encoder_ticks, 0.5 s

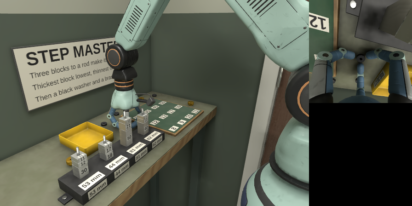R joints -2 29 107 -1 36 -73, 460 16 -8, 0 0 -100, 26 97 0, 30, tips 0 -23 133, 20 11 133, -20 12 133. Torso joints 271. Base. Camera 12 482 354, 54 -75 -38, -82 -58 -1
2026,2377,3270,2042,2455,1223,30,0,-23,133,20,11,133,-20,12,133,271,0,0,2048

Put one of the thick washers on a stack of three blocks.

2026,2381,3269,2042,2450,1223,2,0,-17,133,12,7,133,-11,7,133,271,0,0,2048
